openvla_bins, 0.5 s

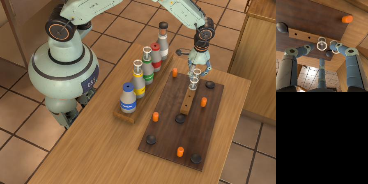R 264 -89 1402, -2 65 76, 59 -61 53, 50, tips 0 -33 147, 28 17 147, -29 16 147. Base. Camera 1145, 1 -65 -76

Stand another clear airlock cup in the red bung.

129 135 135 128 128 128 89 128 128 128 128 128 128 128 128 128 128 128 128
